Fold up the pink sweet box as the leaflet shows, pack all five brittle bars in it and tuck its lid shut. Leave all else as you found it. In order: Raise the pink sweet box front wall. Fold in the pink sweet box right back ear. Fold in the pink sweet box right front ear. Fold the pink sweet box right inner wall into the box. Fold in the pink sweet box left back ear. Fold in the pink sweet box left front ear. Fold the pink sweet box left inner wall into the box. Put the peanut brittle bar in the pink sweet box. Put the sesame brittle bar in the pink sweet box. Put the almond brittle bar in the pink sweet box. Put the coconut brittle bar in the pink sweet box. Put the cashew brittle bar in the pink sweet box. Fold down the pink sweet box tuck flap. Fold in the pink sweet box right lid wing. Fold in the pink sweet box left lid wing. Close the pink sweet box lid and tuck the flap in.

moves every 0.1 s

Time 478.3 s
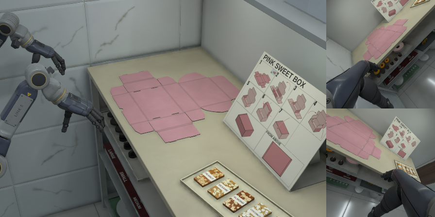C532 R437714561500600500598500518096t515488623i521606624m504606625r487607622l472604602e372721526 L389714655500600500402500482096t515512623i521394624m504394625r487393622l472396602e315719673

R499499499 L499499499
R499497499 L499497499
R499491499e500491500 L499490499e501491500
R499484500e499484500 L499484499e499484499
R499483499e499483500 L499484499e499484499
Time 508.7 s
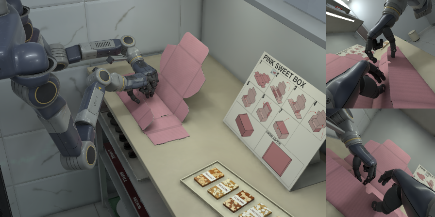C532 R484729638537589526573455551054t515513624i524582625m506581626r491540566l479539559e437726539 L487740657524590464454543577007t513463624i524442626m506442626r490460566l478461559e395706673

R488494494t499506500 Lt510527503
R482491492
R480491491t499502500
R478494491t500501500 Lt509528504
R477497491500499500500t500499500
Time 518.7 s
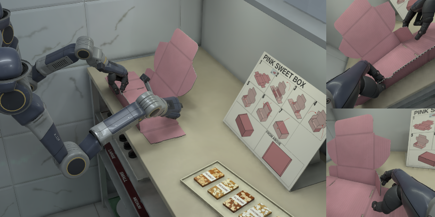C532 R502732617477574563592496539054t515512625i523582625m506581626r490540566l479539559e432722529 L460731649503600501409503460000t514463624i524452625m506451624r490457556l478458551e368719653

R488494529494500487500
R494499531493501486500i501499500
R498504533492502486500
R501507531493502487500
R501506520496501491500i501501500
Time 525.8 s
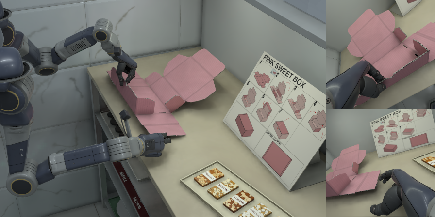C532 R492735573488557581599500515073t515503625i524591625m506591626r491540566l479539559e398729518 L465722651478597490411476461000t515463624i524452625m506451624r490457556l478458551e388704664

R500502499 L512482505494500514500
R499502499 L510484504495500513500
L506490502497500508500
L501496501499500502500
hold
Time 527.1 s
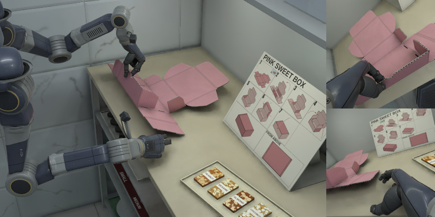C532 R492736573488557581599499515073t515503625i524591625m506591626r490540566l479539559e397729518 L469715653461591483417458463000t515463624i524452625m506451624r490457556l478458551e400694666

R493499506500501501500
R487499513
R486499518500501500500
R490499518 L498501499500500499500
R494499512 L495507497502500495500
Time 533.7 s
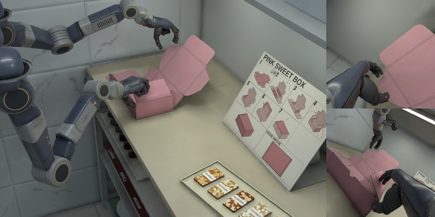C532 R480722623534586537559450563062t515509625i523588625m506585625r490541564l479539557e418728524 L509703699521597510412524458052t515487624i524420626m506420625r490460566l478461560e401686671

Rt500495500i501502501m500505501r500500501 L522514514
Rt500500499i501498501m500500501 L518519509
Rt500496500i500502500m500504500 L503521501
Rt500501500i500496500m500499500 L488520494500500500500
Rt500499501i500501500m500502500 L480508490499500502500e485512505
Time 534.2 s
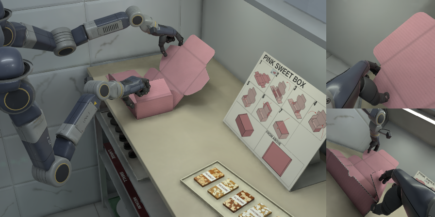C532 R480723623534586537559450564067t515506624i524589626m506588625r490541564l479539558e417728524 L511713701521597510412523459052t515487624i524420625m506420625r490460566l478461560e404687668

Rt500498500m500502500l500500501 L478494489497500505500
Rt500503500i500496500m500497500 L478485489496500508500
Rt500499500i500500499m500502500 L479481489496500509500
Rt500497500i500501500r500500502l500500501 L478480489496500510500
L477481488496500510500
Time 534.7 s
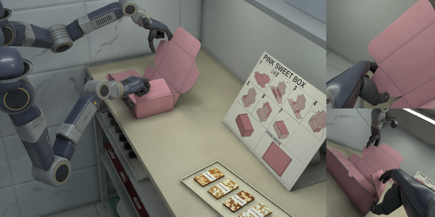C532 R480723623534586537559450564071t515504625i523591625m506590626r490541565l479539559e417728524 L499705695506600503410506458052t515487624i524420625m506420625r490460566l478461560e400685672

L476483488496500510500
R499500500 L475485488496500509500
R500500501 L475488488496500507500
R500501503i501499500 L476492489497500505500
R500501505499500501500 L477496489e489503505
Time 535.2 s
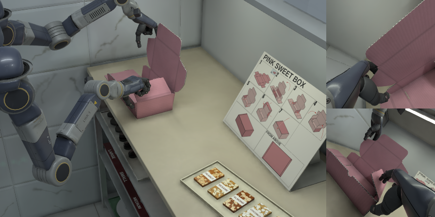C532 R480723624534587537559450564073t515503625i524591625m506591625r490541566l479539559e418727524 L485699689493600497410493457052t515487624i524420625m506420625r490460566l478461560e397683674

R500501506 L477498488
R500502506499499501500 L477498489
R499502506 L479499489
L487499492
R500500501
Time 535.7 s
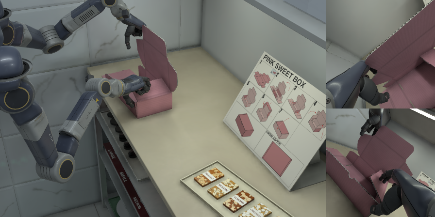C532 R480724627533587536559451565073t515502625i524591625m506591625r490541566l479539559e420726526 L475698685493600497410493457053t515487624i523419626m506419625r490460566l478461560e390688676

Ri500499500 L500499498500501501500
R500500499 Li500502500
Rt500501500
R500501499499499500500
R500503502498496501500
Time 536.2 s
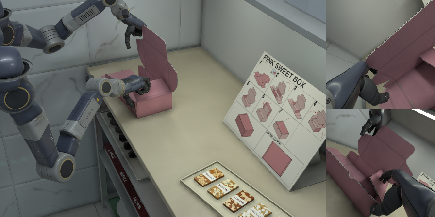C532 R480724627532588536558452566073t515502624i523591625m506591625r490541566l479539559e421726526 L476698685493600496410492458053t515487624i523419626m506419625r490460566l478461560e390688676

R500506506498492502500e513497501
R501508506497491503500t500502500i501499500
R502508504495492503500 Li501502500
R501506502492494505500t500503500
R501502501490495507500t500503500 Li501502499
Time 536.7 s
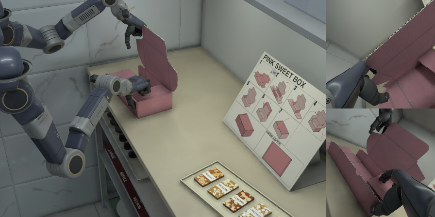C532 R480727630521593530551463578073t516502624i524590625m506591625r490541566l479539559e428724528 L476698685493600496410492458052t515487624i524420626m506419625r490460566l478461560e390688676

R501497500488495508500
R502494500486496509500i499501500
R502492500485496509500t499502500 Li499501500
R503492499486494508500
R503493499487491507500 Li499499501
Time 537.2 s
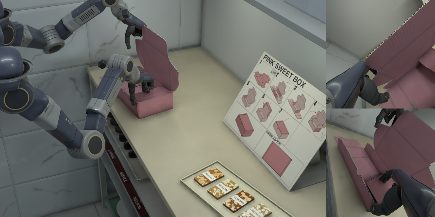C532 R481725629504600506546493588073t516503624i523591625m506591625r490541566l479539559e443714538 L476698685493600496410492458052t515487624i524421625m506419625r490460566l478461560e390688676

R505494499487489506500m501499500
R505495499488488505500t498502500
R504495499489489505500t498501500m500499500
R502497499493493503500t500499500m500499500
hold
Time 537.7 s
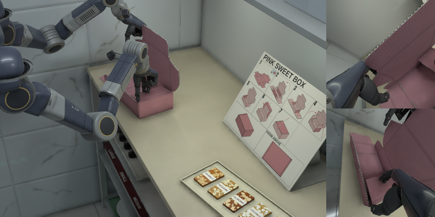C532 R483722629497599488530512595071t514504624i523591625m507590625r490541566l479539559e452703545 L476698685492600496410492458052t515487624i523420626m506419625r490460566l478461560e390688676

hold
R502500499501493500500t501505500i500496500m500495500
R505500499501486500500i500495500
R506500499501484500500t500505500i500495500m500495500
R506501499501483500500t500505500i500495500m500495500
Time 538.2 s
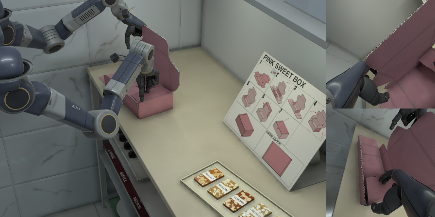C532 R485723629499599489511511599061t515509624i523586625m507585625r490541566l479539559e454701546 L476698685492600496410492458052t515487624i523420626m506419625r490460566l478461560e390688676

R506501500501483500500i500498500m500498500
R505501500501484500500t501516499i500492500m499493500r500500498l500500498
R505501499504484501500t502527496i499486499m499488498r500500497l501500497
R505502498506484501500t500497500i500499500m500501501r500499500l500500501
R505503497507485501500i501505500r500500502l500500502
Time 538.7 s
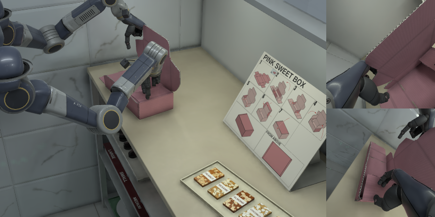C532 R488723630501600496479504598038t517524623i523577625m506578625r490540565l479539559e457697546 L476698685493600497410492458052t515487624i523420626m506419625r490460566l478461560e390688676

R505504498508486502500t497480502i501509501r500500502
R505507498510487503500t497486500i501506500
R505509499511489504500t495489500i500501500m500502500
R505512499512491505500i500499500
R504513500513492506500t493500500i500498500m500503500
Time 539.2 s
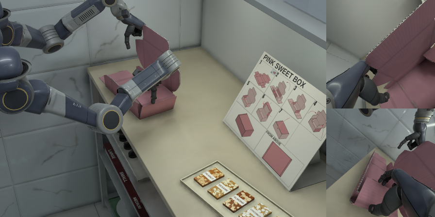C532 R490723630494599515460484590064t518502624i524582625m506582625r490540566l478539560e458696546 L475698684493600497410492458052t515487624i523420626m506419625r490460566l478461560e391688676

R502513501509495504500t495511500i500498500m500498500
R500513501504498502500t497525499i499493499m500491499r500500497l501500498
Rt501540494i499485498m499483496
Rt502551489i499480497m499478494r500500497l501500497
Rt501550490m499479495r500498498
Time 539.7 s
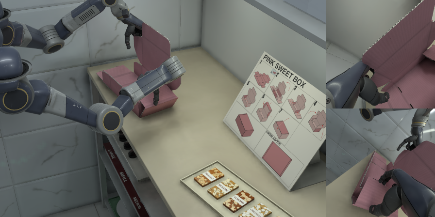C532 R491724630492598519457479588064t517502624i523579625m506581625r490540563l479539557e458696546 L476698684493600497410492458052t515487624i523420626m506419625r490460566l478461560e391688676

Ri499482497r500499507 Lr500500501
Ri499483497r499501510
Rr499502510
Rr499503511
Rr499504511
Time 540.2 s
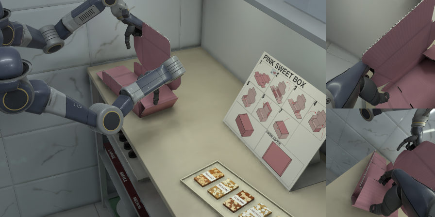C532 R491724630491598519457479588061t517503624i523578625m507580625r489541578l479539556e458696546 L476698685493600496410492458052t515487624i523420626m506419625r490460566l478461560e390688676

Rr499505511
Rr500504509
Rr500502507 Lr500501500
hold
hold
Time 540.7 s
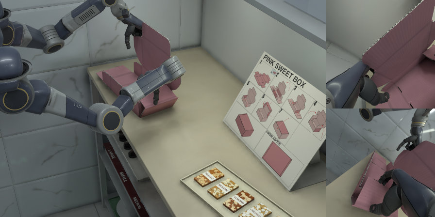C532 R491724630491598519458479588061t517503624i523578625m507580625r489545590l480539556e458696546 L476698685493600496410492458052t515487624i523420626m506419625r490460566l478461560e390688676

hold
Rr500501506
Rt499524499i500497500m500493499r501494502 Lr499500500
Rt495493500i501515500m501513500r500500505
Rt494489499i501519499m501515500r500503506 Lr500499499
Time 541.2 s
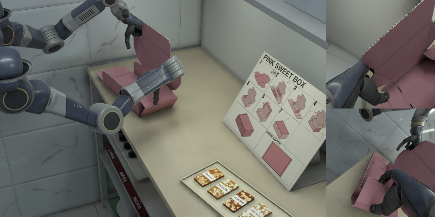C532 R491724630491598519458479588069t516502625i524586625m507586625r489544595l480539556e458696546 L476698685493600497410492458052t515487624i523420626m506419625r489460566l478461560e390688676

Rt494486498i500519498m500516499r499505508
Rt494487498i500502500m500503500r500503506
Rt496492499i500492501m500495500r500502505
Ri500490501m500492500r500502505
Rr500502505 Lr500500501
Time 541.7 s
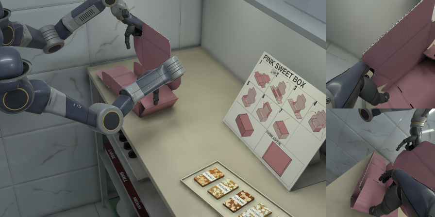C532 R491724631491598520458478588075t516499625i524589625m507589625r489549606l480539556e458696546 L476698685493600496410492458052t515487624i523420626m506419625r490460565l478461560e390688676

Rr500503505
Ri500499500r500503505
Rt498494499r500503505
Rr499503505
Rr499503505
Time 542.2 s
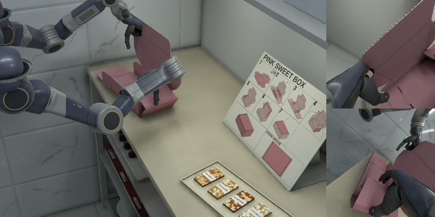C532 R491724631491598520458478588074t516498624i524587625m507588624r488554615l480539556e458696546 L476698685493600496410492458052t515487624i523420626m506419625r490460566l478461560e390688676

Rr499504504
R497506499499500499500r500504504
R498501500497500498500t498496499r500506504
R498498500494500496500r500506504
R499498500493500495500r500507504
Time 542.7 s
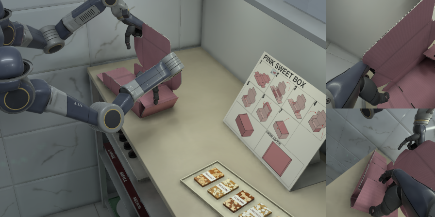C532 R491724631495599514457485589074t517499624i524587625m507588624r488556618l480539556e458695547 L476699685492600496410492458052t515487624i523420626m506419625r490460566l478461560e390688676

R498497500492500494500r499508505
R497497500491500494500r499510505
R497498500492500494500t498496500r498513505
L499499498
R498500499496499499500
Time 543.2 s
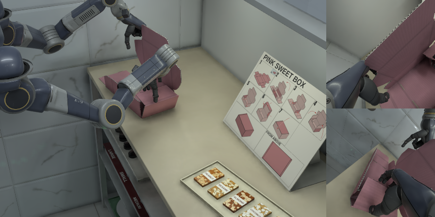C532 R491723631502600505457496590072t518501625i524587625m507588624r488558619l480539556e459693548 L475698685493600496410492458052t515487624i523420626m506419625r490460566l478461560e390688676

R498500499497499499500
hold
hold
L493483509t500496500i500504500m500504500
L486469516500499499500t500488500i500512500m500512500
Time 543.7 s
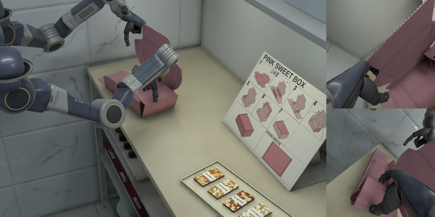C532 R491723631502600505457496590070t517502625i524587625m507588624r488559619l480539556e459693549 L474694688493600496410492458048t515485624i523422626m506422625r490460566l478461560e390686677

L480471504497498498500t500488500i500512500m500512500
L476481484495498496500t500489500i500498500m500512500
L474493469493497494500t500490500m500512500e485516498
L476505463492496493500t500490500m500506500
L491522466491496493500t500496500m500505500
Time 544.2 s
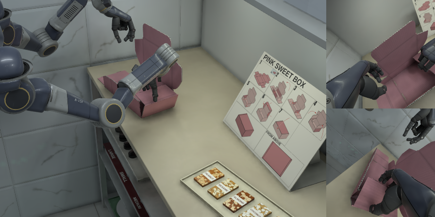C532 R491723631502600505457497590070t517503625i524587625m507588624r488560619l480539556e459693549 L462689676504599485412497453021t515467625i524422626m506439626r490460566l478461560e383691677

L509536472489496493500t500498500i500502500m500501500
L518543474489496492500t501490496i500509498m500507497r500500499l501500499
L519543475490495492500t500498500i500504500m500501500r500500499l501500500
L518542474490495492500i500509500r500501500
L517542474490496492500i500511500m500498501r500500501
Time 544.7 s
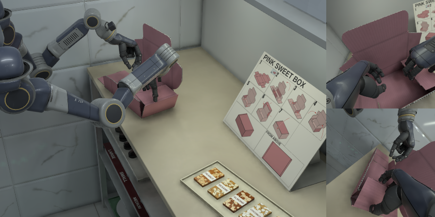C532 R491723631502600505457497590070t517503625i524587625m507588624r488560619l480539556e459692549 L473712661520592466415499447013t515464624i524431626m506442625r490460566l479461559e378711661

L516543475494497494500i500513500e489523472
L515544476t501486495i499505498m500507497r500499499l500499499
L514544476t499500500i500502500m501500500r500500499l500499500
L513542477t500503501i500501501m500498501
L509533484500500500500i501502501r500500501l500500501
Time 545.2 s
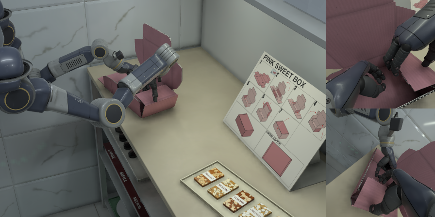C532 R491723631502600505457497590070t517503625i524587625m507588624r488560619l480539556e459693549 L481736649524590463416500445007t515463624i524440626m506442625r490460566l479460559e374721648

L504522492i500502500
L501516496t500501500
L500514497
Rr500502503 L499517496
R500498500r499502503 L498519496m500496503
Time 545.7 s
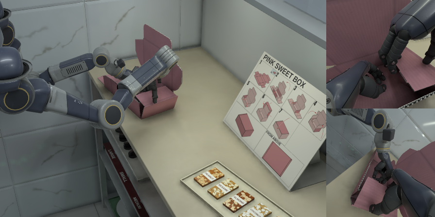C532 R491724631501600506457495590070t518503625i524587625m507588624r488559620l480539556e458693549 L482741648526590464417502445006t515465624i524442626m506446622r490460566l479461560e373723644

Rr499501503 L498518496m500495504
Lm500494505
Rr498503503 L498518497t499500500m500493506
Rt498496499r498505504 Lm500492506
Lm500491507
